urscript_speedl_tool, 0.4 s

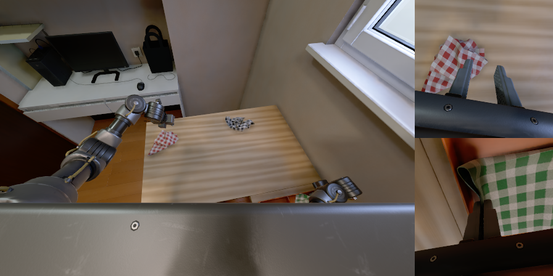R 569 799 127, 1 100 0, 19 0 -98, 3. L -231 651 504, 2 92 40, 100 1 -6, 33. Base. Head 0 58. Camera 844, 0 85 53, 100 0 0

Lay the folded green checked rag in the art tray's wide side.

speedl(in_tool([-0.004, 0.114, -0.114, 0.03, 0.15, 0.03]), a=5) # right
rq_move(245) # right
speedl(in_tool([0.000, 0.000, 0.000, 0.00, 0.00, 0.00]), a=5) # left
rq_move(178) # left
set_base([0.000, 0.000, 0.000])
set_head([0.00, 0.00])
